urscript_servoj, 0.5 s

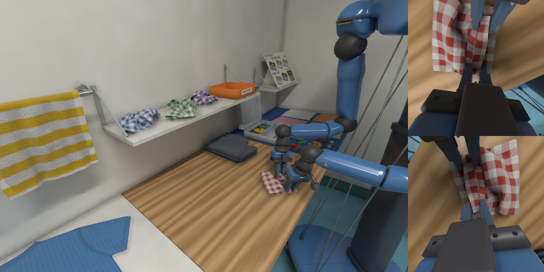R joints -6 -16 111 17 -87 -92, 351 -120 800, 8 31 -95, 98 12 13, 20. L joints -38 -12 107 7 -78 -46, 338 -22 800, 16 -27 -95, -98 -13 -13, 20. Torso joints 720. Base. Camera 676 706 1408, 5 -91 -41, -100 -3 -6
servoj([-0.1089, -0.2847, 1.9316, 0.3004, -1.5251, -1.6014]) # right
rq_move(201) # right
servoj([-0.6710, -0.2026, 1.8610, 0.1186, -1.3567, -0.7976]) # left
rq_move(201) # left
set_torso([0.720])
set_base([0.000, 0.000, 0.0000])

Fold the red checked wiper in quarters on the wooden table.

servoj([-0.1082, -0.3492, 2.0254, 0.2997, -1.6079, -1.5765]) # right
rq_move(190) # right
servoj([-0.7307, -0.2420, 1.9430, 0.1386, -1.4336, -0.7211]) # left
rq_move(190) # left
set_base([0.000, 0.000, -0.0001])
